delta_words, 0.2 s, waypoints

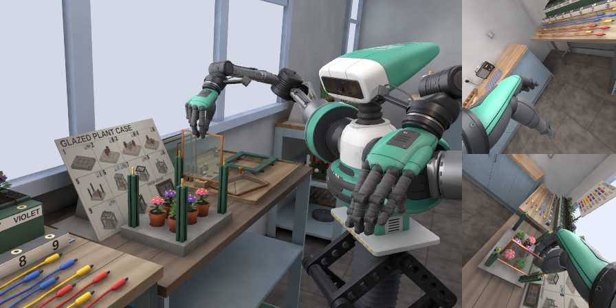R -74 280 1243, -6 100 -7, -47 -9 -88, 0, tips 14 40 124, 23 53 124, 5 53 125, -10 43 56, -22 42 51. L 238 248 600, 0 100 -1, 81 0 58, 96, tips 15 12 123, 21 -106 124, 4 -106 125, -13 -107 122, -28 -104 102. Base. Camera 550, 1 26 96, 100 -5 0

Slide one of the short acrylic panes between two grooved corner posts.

R right 1 down 41t502521491i498490495m501489495r500500500l501499501 L right 0 B500500500
